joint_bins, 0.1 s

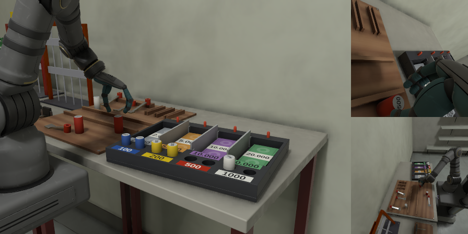R joints 75 28 107 133 -68 75 120, 387 30 73, 1 0 -100, 59 -81 1, 37, tips 13 15 104, 18 64 106, 3 64 105. Torso joints 441. Base. Camera -235 -670 324, 76 59 -29, 61 -79 -1

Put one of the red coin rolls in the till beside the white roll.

125 126 122 131 127 123 131 116 128 128 128 128 128 128 128 128 128 128 128 128 128
